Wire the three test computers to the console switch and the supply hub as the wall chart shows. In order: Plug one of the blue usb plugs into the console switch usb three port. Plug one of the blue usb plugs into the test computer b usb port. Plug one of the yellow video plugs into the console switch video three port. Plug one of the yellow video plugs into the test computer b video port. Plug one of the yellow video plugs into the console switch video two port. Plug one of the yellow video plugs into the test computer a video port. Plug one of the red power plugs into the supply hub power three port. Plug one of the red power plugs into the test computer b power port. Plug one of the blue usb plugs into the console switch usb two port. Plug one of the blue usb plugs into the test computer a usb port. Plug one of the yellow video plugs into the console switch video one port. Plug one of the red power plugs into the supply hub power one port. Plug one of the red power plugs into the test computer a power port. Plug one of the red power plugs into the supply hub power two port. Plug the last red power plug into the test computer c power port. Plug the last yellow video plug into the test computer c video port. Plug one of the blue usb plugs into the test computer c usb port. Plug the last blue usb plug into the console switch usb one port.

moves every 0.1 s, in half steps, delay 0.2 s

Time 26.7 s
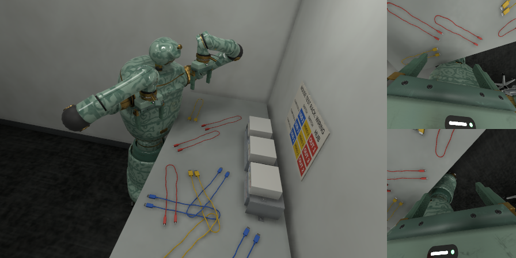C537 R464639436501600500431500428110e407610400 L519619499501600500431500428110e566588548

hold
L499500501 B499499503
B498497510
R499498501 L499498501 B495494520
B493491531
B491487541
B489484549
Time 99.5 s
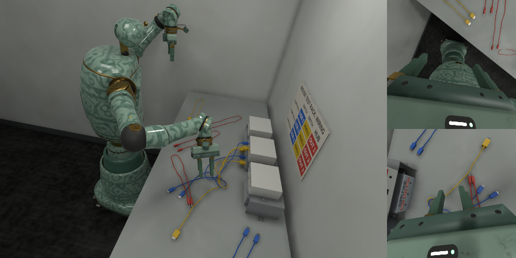C537 R523670385506583445401498486036e458614380 L476602550500600500518500402110e456569615

R443502402503546500500
R445504404501544501500
R445514404500540500500
R446526408500538500500
R447544415501534499500
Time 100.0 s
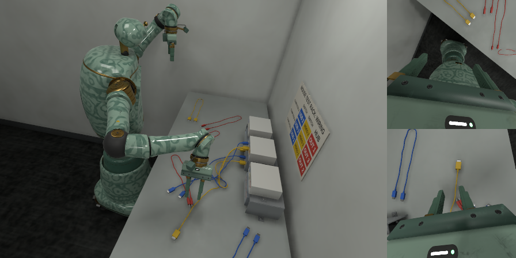C537 R509672360484585449404498526036e446617376 L476602550500600500518500402110e456569615

R452558427501528499500
R466562450500520500500
R482554473499512499500
R493532490
hold
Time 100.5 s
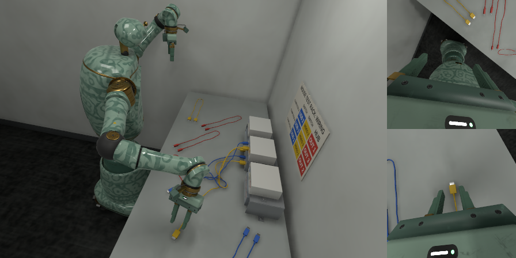C537 R498686344473585455412498548036e443618376 L476602550501600500518500402110e456569615

R499500501500500500500
hold
R501500501
R501504501
R500520500501500499500
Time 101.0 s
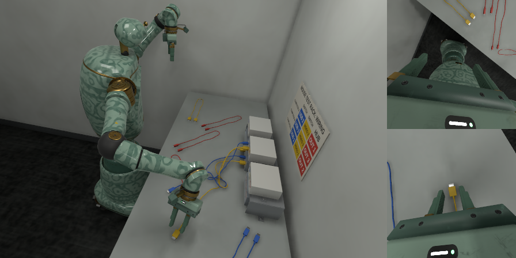C537 R498687343473585455412498548036e444618376 L476602550500600500518500402110e456569615

R500534500501502499500
R500536500
R499530501
R499520501
R499512501
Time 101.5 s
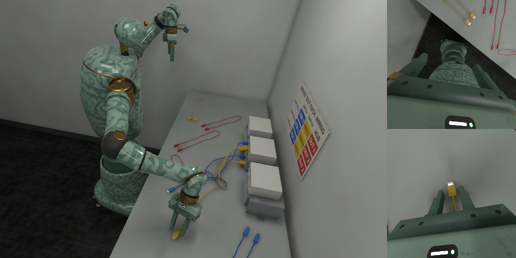C537 R498695343473585456413498549036e447618376 L476602550500600500518500402110e456569615

hold
hold
R500500500500500500464
hold
hold
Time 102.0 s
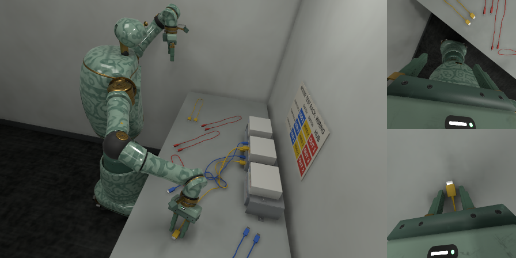C537 R498696343473585455413498549030e447618377 L476602550500600500518500402110e456569615

hold
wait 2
R499468501500498500500
R503436506500494500500
R508412517500484500500
R516402529499472501500
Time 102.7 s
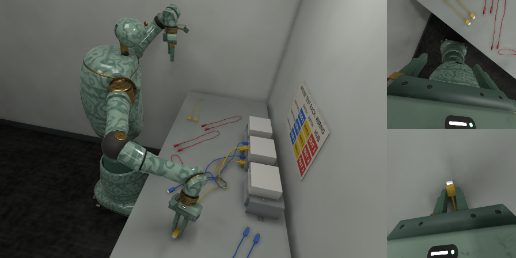C537 R498690344475586455412498547020e444618376 L476602550500600500518500402110e456569615

R526400542499460501500
R531408553499454501500
R539424568500450500500e493502501
R545444579500448500500e506502503
R549464589499444501500e517498503
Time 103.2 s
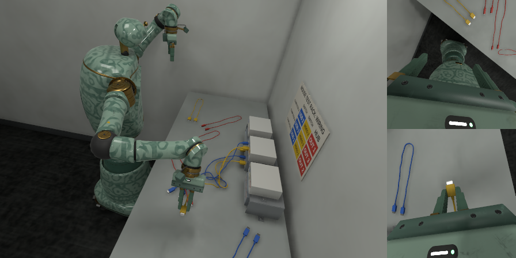C537 R506667356492586449401499514020e438618375 L476602550500600500518500402110e456569615

R551478595499442501500e523496503
R553490596500440500500
R554498598501440499500
R552500599500438500500
R551498600500438500500
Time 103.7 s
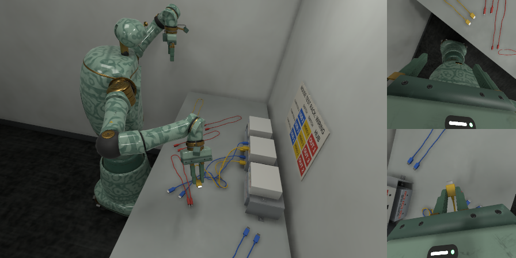C537 R519662380518586451407498462020e444617376 L476602550500600500518500402110e456569615

R551498600501440499500
R552498602501440499500
R551500603500442500500
R551498606500444500500
R551498606501448499500e559480521
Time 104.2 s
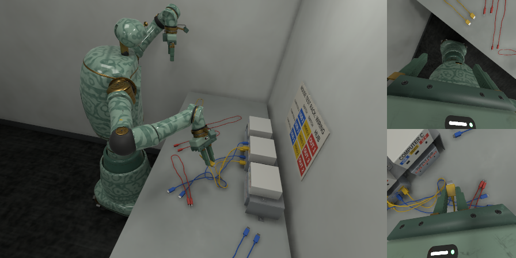C537 R532662404538586465436497423020e452615378 L476602550500600500518500402110e456569615

R549498607501452499500
R549498607501458499500
R549500607501464501500
R551500606500476500500
R548498606501490499500
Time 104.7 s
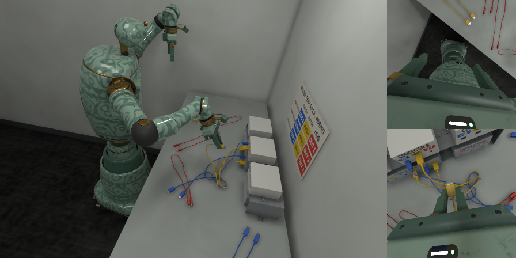C537 R547662434549586485476497403020e473610387 L476602550500600500518500402110e456569615

R548498606
R548500606
R550502605e573484591
R548502603
R548508603
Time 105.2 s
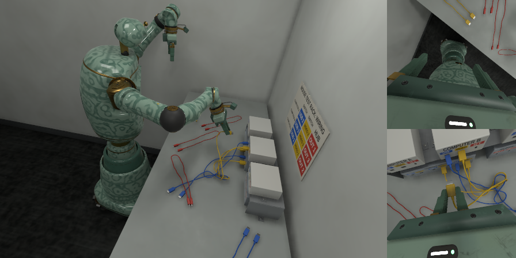C537 R560662461549586487480497402020e494607408 L476602550500600500518500402110e456569615

R550518602
R554530592
R562538577
R562536546
R556528516
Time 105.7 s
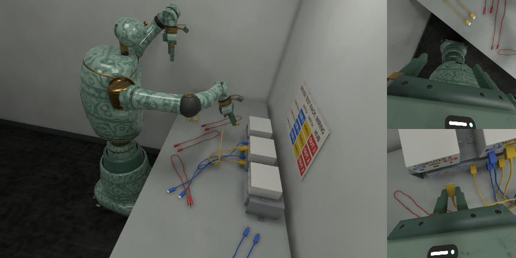C537 R574668485549586487480496402020e506610433 L476602550500600500518500402110e456569615

R535514500
hold
hold
hold
hold
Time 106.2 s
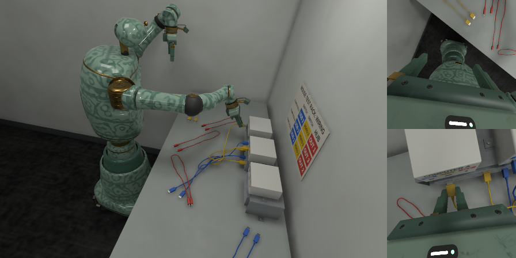C537 R582672487550586488480497402020e508614440 L476602550500600500518500402110e456569615

hold
hold
R507500499500500503500
R514500498501500507500
R514500498
R513498496
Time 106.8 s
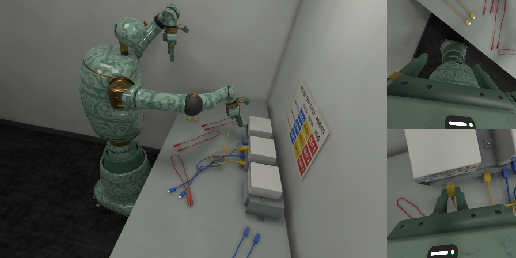C537 R583672487549586487480497402020e508614441 L476602550500600500518500402110e456569615

R514498498
R514500498
R511498497
hold
hold
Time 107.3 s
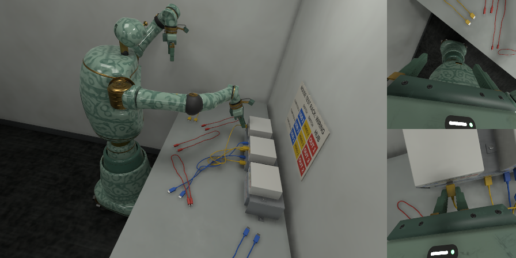C537 R586672486547588488480497402020e508615444 L476602550501600500518500402110e456569615

R517498495
R526498495
R523498495
R516498496
hold
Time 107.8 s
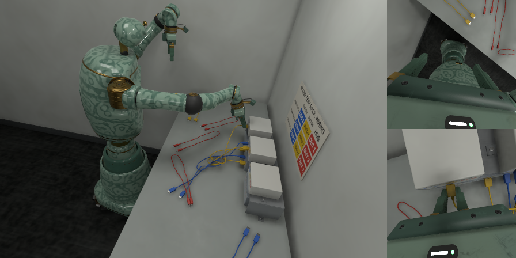C537 R588672486545588488480496402020e508616446 L475602550501600500518500402110e456569615

hold
R504498499
R494498500
hold
hold
hold
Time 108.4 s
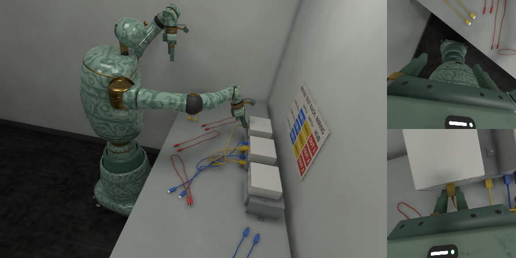C537 R588672486547587488480497402020e508615444 L476602550500600500518500402110e456569615

hold
R496498501500500500513
hold
hold
R497498500
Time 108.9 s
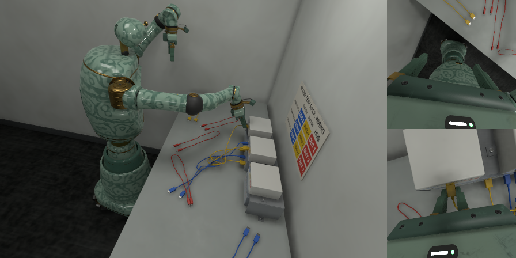C537 R588672486547587488480497402032e508615444 L476602550500600500518500402110e456569615

hold
hold
hold
hold
R479478495
R457458486500504500500e494462459
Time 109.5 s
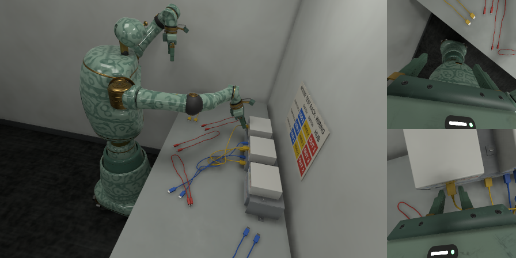C537 R587672486547587488480497402033e508615444 L476602550500600500518500402110e456569615

R437460457500510500500
R428478427499518501492
R429498408499524501500
R433512401499528501500
R436518398499532501500
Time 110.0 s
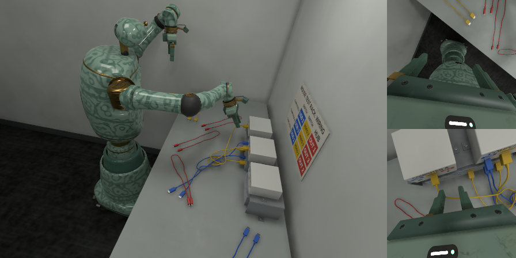C537 R572666473547587483470497405025e503608425 L476602550500600500518500402110e456569615

R436518398500534500500
R436518398500538500500
R438518396500538503500
R436518398500540503500
R436518398499540501500
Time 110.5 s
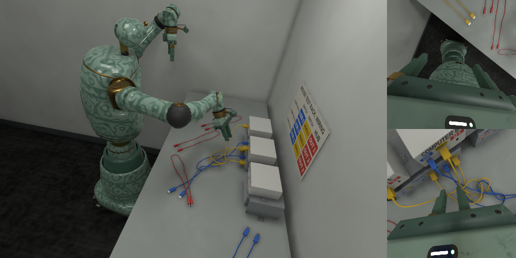C537 R556670447540587470442498418025e492608406 L476602550500600500518500402110e456569615

R436518398497542500500
R436518398499542501500
R435518399499540501500
R435518399497540500500
R435518399497538500500
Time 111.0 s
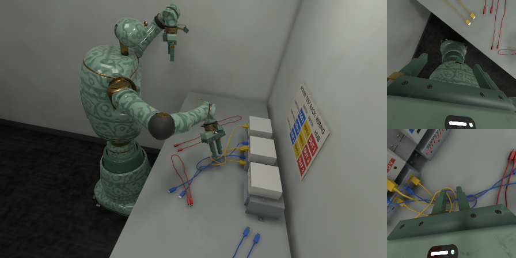C537 R539675421527586458417498444025e478610391 L476602550500600500518500402110e456569615

R435516399499536501500
R436516401500534500500
R438518399499532499500
R438522402497528500500
R440526408499524501500
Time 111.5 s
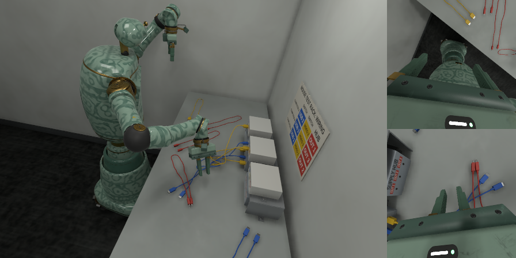C537 R522680395513586451404499472025e458615380 L476602550500600500518500402110e456569615

R455532429499518501500
R472536455500512500500
R486524480
hold
hold
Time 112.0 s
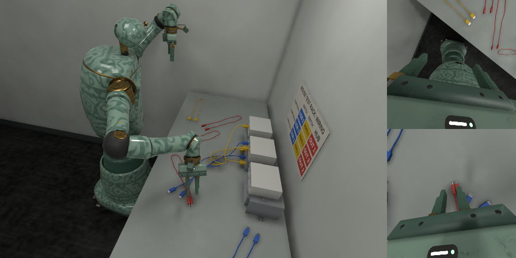C537 R512688379505586449401498486025e447618377 L476602550500600500518500402110e456569615

hold
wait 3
R501500501
hold
hold
hold
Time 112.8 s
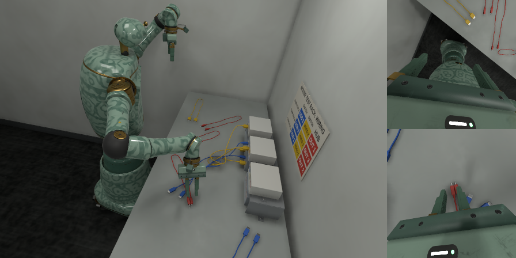C537 R512688379506586449401498486025e447618377 L476602550500600500518500402110e456569615

R514512492500504500500
R530526485500508500500
R527530488
R510526496
R499516499
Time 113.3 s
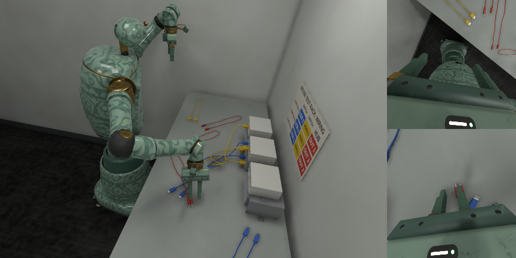C537 R517692377503586449401498490025e453618378 L476602550500600500518500402110e456569615

R499508501
R508504503
R517504503500500500500
R524506502
R524504502
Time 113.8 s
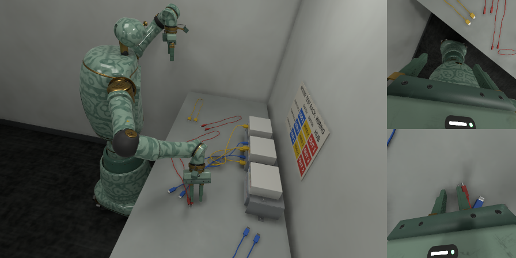C537 R518694377504586448401498490025e456618379 L475602550501600500518500402110e456569615

R517492500
R506478500
R481468507
R467466515
R474478511
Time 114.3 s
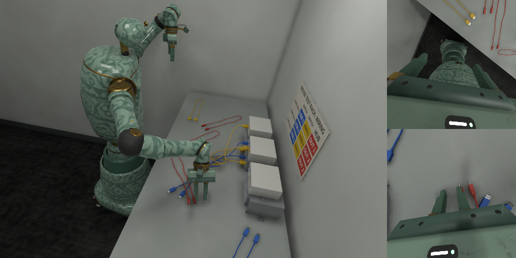C537 R520690378504586449401498490025e456617379 L476602550500600500518500402110e456569615

hold
hold
hold
hold
hold
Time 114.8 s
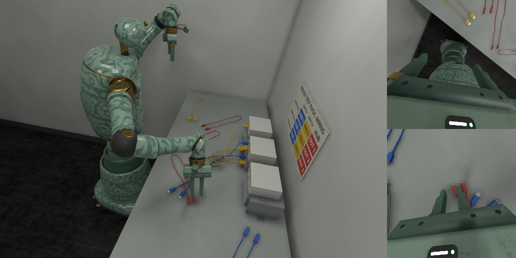C537 R517688379504586449401498490025e453617378 L476602550500600500518500402110e456569615

R497498500
hold
hold
hold
R497502500500492500497
R494506500500482500500
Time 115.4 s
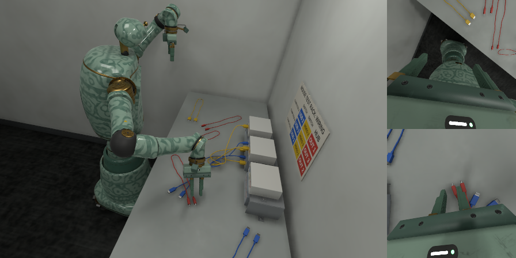C537 R517688379504586449401498490025e453617378 L476602550500600500518500402110e456569615

R493518498500478500500
R493530498500480500500
R496534498500488500500
R497530500
R499518501
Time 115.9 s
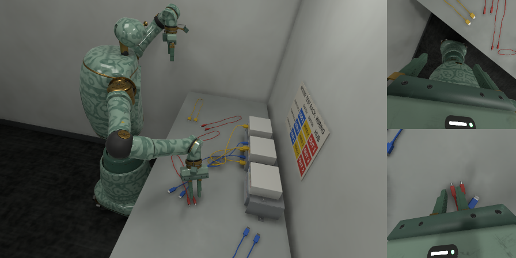C537 R515693379511586450403498475022e450618377 L476602550500600500518500402110e456569615

R499510501
R500504500
hold
hold
R500500500500500500478
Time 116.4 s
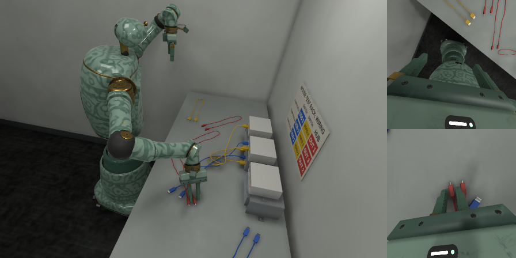C537 R515696379511586450403498475022e451618377 L476602550500600500518500402110e456569615

hold
hold
hold
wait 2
R500470500500498500500
R503438503500494500500
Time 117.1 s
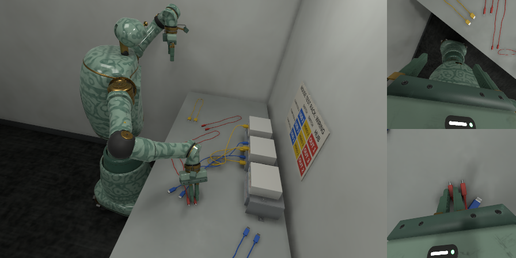C537 R516697379511586450403498475010e451618377 L476602550500600500518500402110e456569615

R510410505500482500500
R518400508497470500500
R527396511497460500500
R536404515497452500500
R546434520500446500500
